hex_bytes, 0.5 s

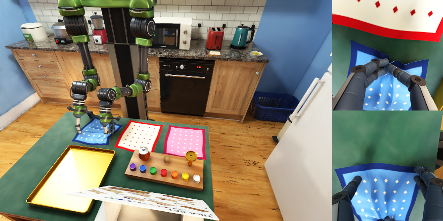R -505 708 737, 0 100 3, 20 -3 98, 117, tips 0 -67 146, 12 67 147, -12 66 147. L -339 720 681, 0 100 1, -15 1 -99, 0, tips 0 4 141, 12 -6 144, -12 -8 144. Base. Camera 1534, 0 63 78, 100 0 0

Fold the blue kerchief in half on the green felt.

8258D286A7D67FD864145800800800800800800800800800800800800800800800FFF800800800800800800800800800800800800
